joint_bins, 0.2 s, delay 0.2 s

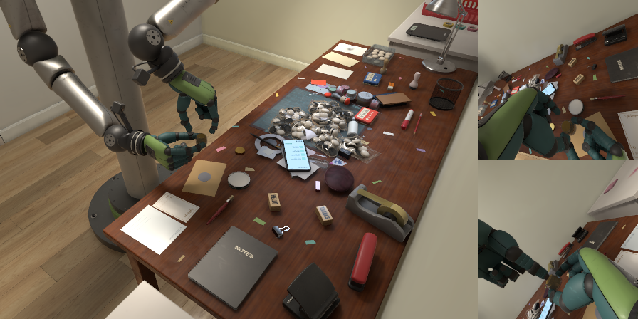R joints 9 1 -16 55 152 -34 -60, 574 -18 122, 38 92 6, 93 -38 1, 12, tips 15 28 124, 15 66 125, 7 45 62, -10 43 56, -22 42 51. L joints 64 2 -94 68 34 -92 118, 578 -13 162, 0 -1 -100, -71 -70 0, 25, tips 15 -19 124, 15 -74 126, 6 -44 74, -10 -40 66, -22 -39 59. Camera 1168 -361 648, -59 47 -65, 62 79 0

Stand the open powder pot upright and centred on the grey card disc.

128 128 128 128 128 128 128 0 128 128 128 128 128 128 128 128 128 128 128 128 128 128 128 123 126 127 120 125 134 128 59 128 129 128 128 126 129 128 128 128 128 128 128 128 128 128
